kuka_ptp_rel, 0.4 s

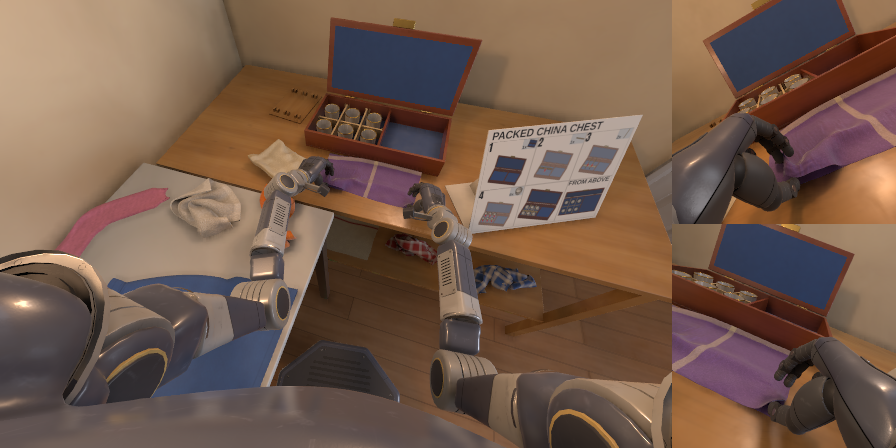R joints -5 14 7 70 27 -23 -11, 623 -148 811, 42 30 -86, 91 -13 40, 26, tips 15 27 125, 24 67 125, 6 67 125, -10 40 66, -21 39 60. L joints -15 28 28 56 38 -33 -46, 668 130 812, 35 -28 -89, -91 13 -39, 25, tips 14 -27 124, 24 -67 125, 6 -67 125, -10 -40 66, -21 -39 60. Torso joints 631. Base. Head 9 59. Camera 101 11 1477, 51 8 -86, 16 -99 0

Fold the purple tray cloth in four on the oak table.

R: PTP_REL {A1 -3.31, A2 -1.29, A3 2.29, A4 5.95, A5 -11.16, A6 -6.17, A7 10.31}
R: GRIP(29.3)
R: SET_thumb({thumb_x 0.3, thumb_y -3.6, thumb_z 0.0})
R: SET_index({index_x 0.0, index_y 2.6, index_z 0.0})
R: SET_middle({middle_x 0.0, middle_y 2.4, middle_z 0.0})
L: PTP_REL {A1 -2.97, A2 -1.38, A3 1.74, A4 6.26, A5 -9.08, A6 -3.81, A7 8.50}
L: GRIP(29.7)
L: SET_thumb({thumb_x 0.3, thumb_y 2.7, thumb_z -0.1})
L: SET_index({index_x 0.0, index_y -1.9, index_z 0.0})
L: SET_middle({middle_x 0.0, middle_y -2.5, middle_z 0.0})
